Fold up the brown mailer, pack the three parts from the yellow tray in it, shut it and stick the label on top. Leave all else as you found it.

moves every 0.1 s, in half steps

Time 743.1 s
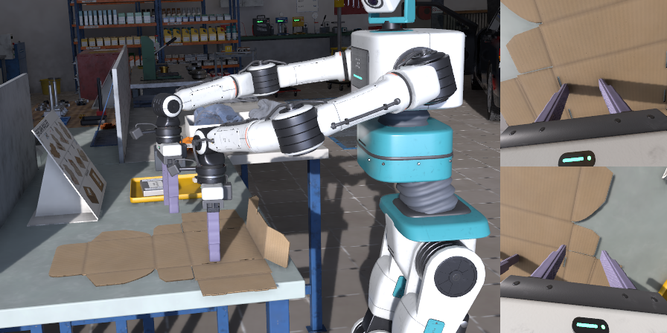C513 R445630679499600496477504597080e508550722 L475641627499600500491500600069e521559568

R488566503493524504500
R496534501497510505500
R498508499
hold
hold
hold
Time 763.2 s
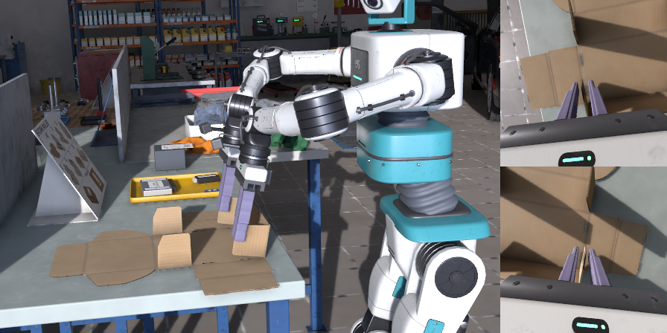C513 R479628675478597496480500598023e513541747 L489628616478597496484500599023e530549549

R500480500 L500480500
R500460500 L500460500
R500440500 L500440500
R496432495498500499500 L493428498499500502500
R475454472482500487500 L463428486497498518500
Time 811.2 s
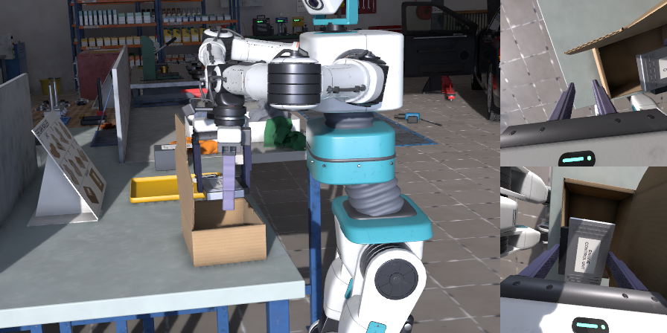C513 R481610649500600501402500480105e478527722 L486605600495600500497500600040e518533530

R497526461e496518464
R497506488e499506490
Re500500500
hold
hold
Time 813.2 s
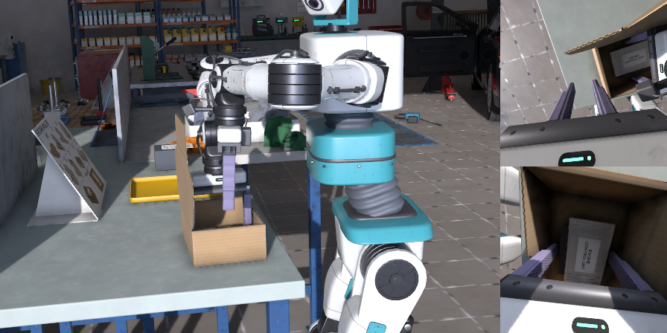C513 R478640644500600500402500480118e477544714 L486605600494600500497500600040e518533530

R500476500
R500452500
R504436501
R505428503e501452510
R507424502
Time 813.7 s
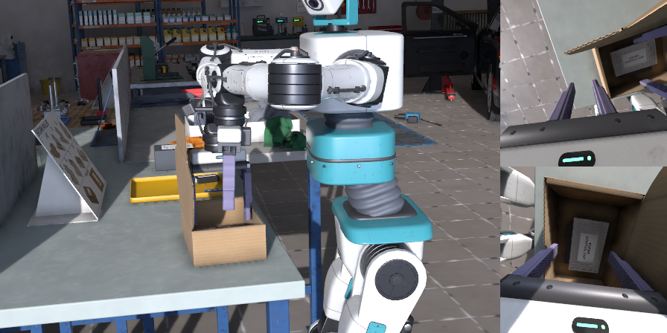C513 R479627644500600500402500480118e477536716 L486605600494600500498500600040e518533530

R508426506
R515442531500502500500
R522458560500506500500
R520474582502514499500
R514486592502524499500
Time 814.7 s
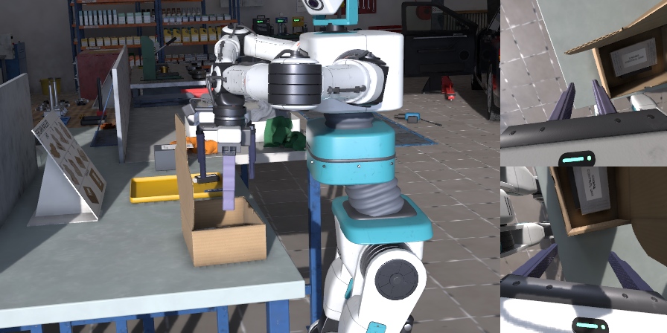C513 R482610689499600500402499518117e490525759 L486605600495600500498500600040e518533530

R479494627502536499460
R474494633502538499468e591510592
R470496634502538499500e594512579
R466496635502540499500e592516565
R464496635502540499500
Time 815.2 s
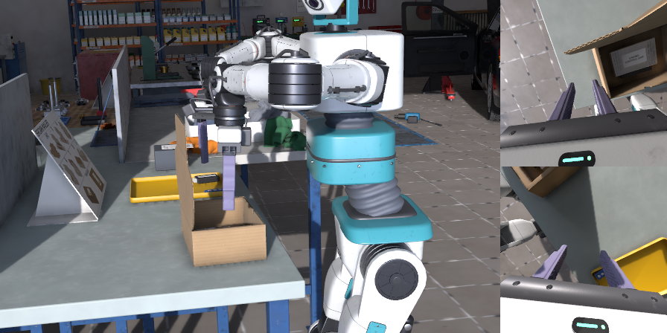C513 R474609725500600500415500552075e515529784 L486605600495600500498500600040e518533530

R464496635502540501500
R464498635502540501500
R464500633502538499500
R465502629502536499500
R467504624502534499500
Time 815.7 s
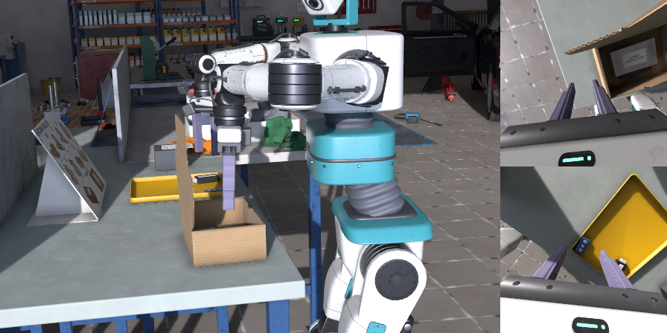C513 R464608761500600499439500579075e532535792 L486605600494600500497500600040e518533530

R470504619502534499500
R477508613502532501500e506496500
R481512608502530501500e500494500
R486514602502522501500e498504501
R493522596502514499500e496508499
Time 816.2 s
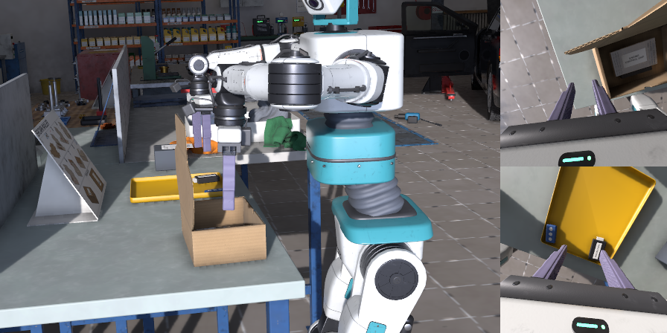C513 R459612790500600499461501592075e534536792 L486605600494600500498500600040e518533530

R501538583e498506499
R507546567502502501500
R505530538
R502510514
hold
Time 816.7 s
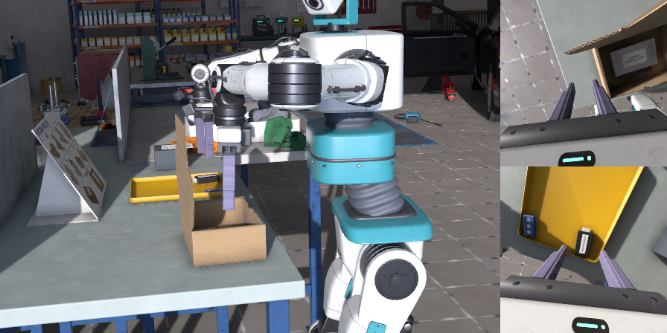C513 R461619802500600499463501593075e534537792 L486605600494600500497500600040e518533530

hold
R495534497500502500500
R492570494500506500500
R494584495
R498578499
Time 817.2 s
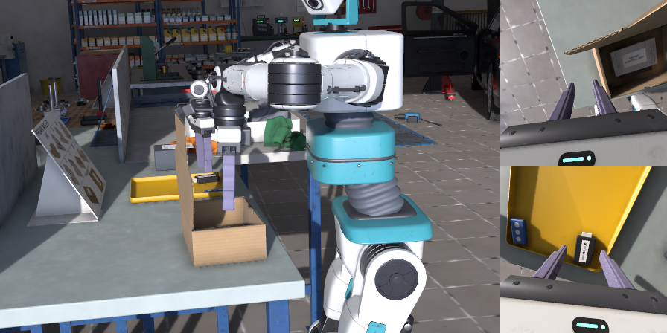C513 R459633801501600500466501594075e530540791 L486605600495600500498500600040e518533530

R500558500
R499534498
R498516501
hold
hold
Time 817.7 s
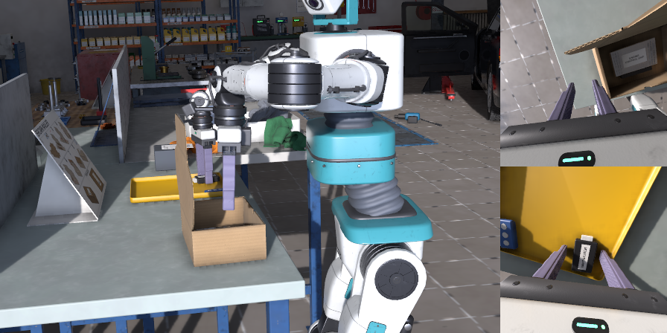C513 R459640801500600500465500594075e527542790 L486605600494600500498500600040e518533530

R500498500500502500460
R500498500500502500460
R500500500500500500460
R500500500
hold
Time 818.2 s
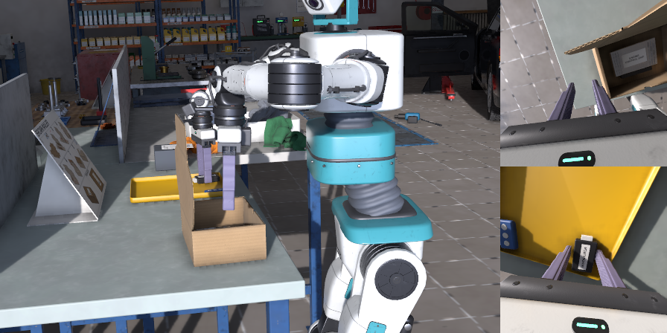C513 R459640801500600500466500594048e527542790 L486605600494600500498500600040e518533530

R500500500500500500460
R500500500500500500490
R500500500500500500490
R500498500500500500490
R500488500
R500474500
R500452500
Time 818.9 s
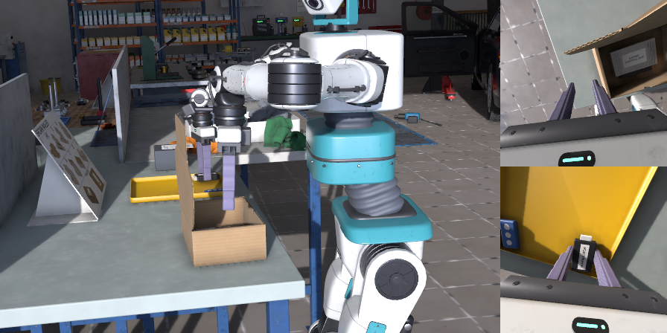C513 R459637801500600500466500594047e528541791 L486605600495600500498500600040e518533530

R500440500e516482506
R500458500
R502486499
hold
hold
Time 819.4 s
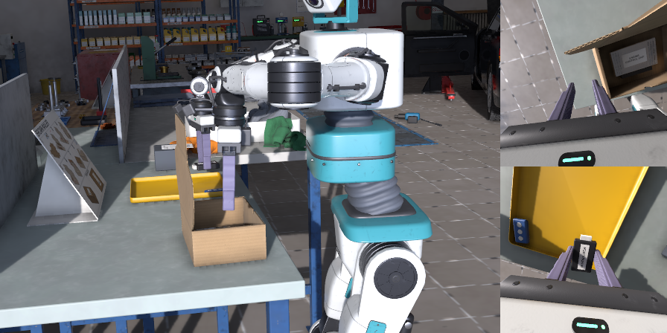C513 R459629801500600500466500594047e530539791 L486605600495600500497500600040e518533530

R504480465
R509464431
R515464414
R519474407499502498500
R518480399498504499500
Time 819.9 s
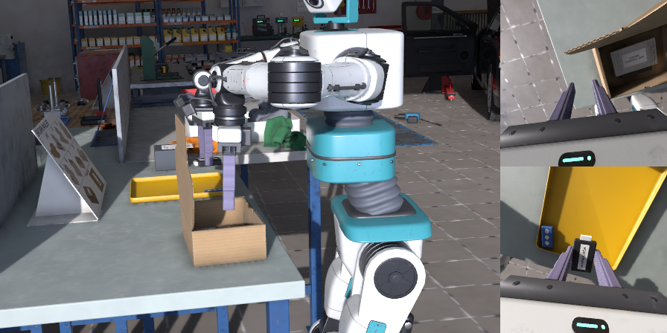C513 R462622786500600501466499594047e535538793 L486605600495600500497500600040e518533530

R519484392498504499500
R519486386
R520486382498502499500e475488493 Le501500502
R522486375498504501500e466482489
R522486369498504501500e449482482
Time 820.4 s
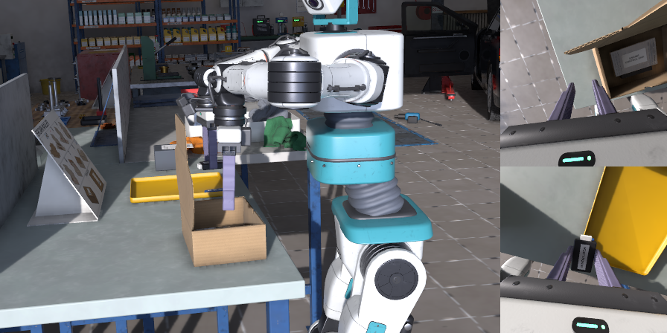C513 R468617752499600500470499595047e531536791 L486605600495600500497500600040e518533530

R523488364498504499500e431478472
R522488360498504499500
R521488358498504499500
R521488356498504499500
R521488356498504499500e400476421
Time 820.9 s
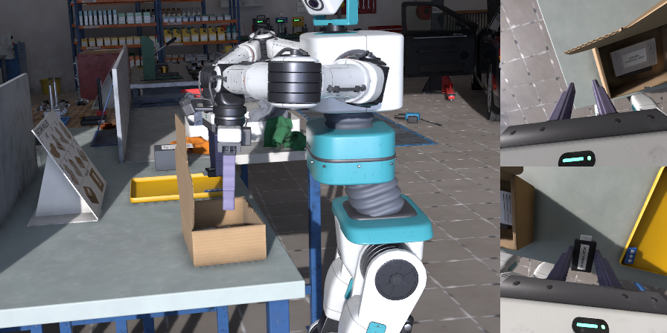C513 R475614714500600500474500597047e508530779 L486604600494600500498500600040e518533530

R521488358498504501500e401476402
R518488361498504501500e410478393
R515490364498504499500
R512490369498504499500
R511490374
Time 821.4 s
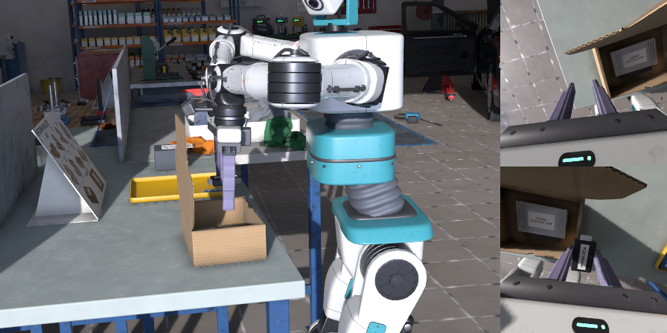C513 R480611677500600501477499597047e485525749 L486605600495600500497500600040e518533530

R510492378498504501500
R506492386e472496389
R504496393e482496397
R503500397496502501500
R502516408
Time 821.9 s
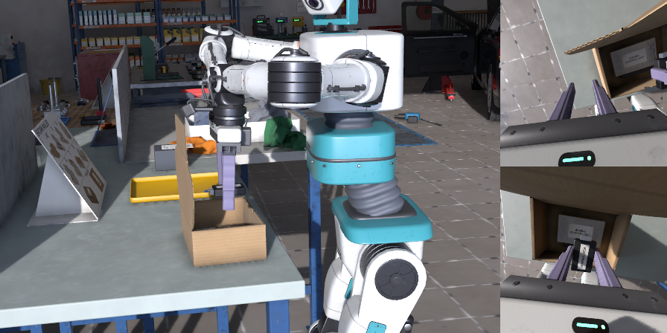C513 R483610646500600501480499598047e478525719 L486605600494600500497500600040e518533530

R500528421
R499522452
hold
hold
hold
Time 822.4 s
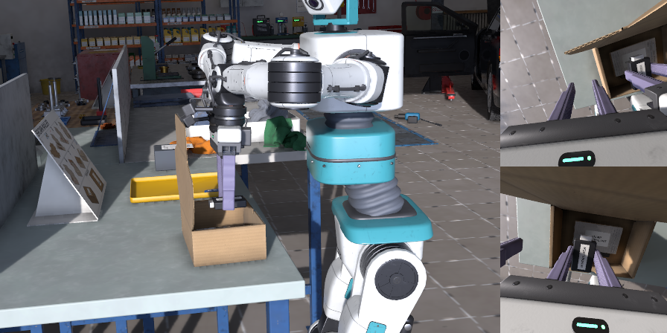C513 R483614636499600500480500598047e478529709 L486605600494600500498500600040e518533530

R489532499
R480564497
R482578497e498538486
R491574496500500500500
R498556499
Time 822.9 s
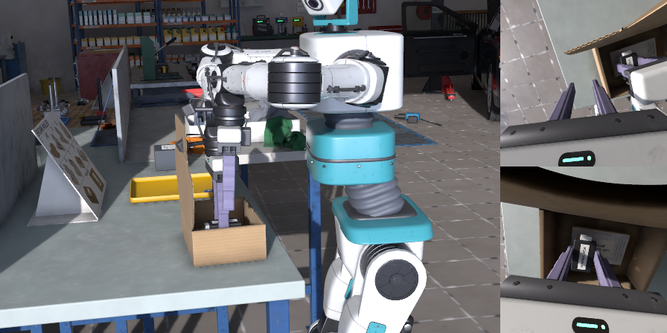C513 R480629635500600500480500598047e477537706 L486605600495600500497500600040e518533530

R500536500500500500513
R498516501
hold
hold
R500496500
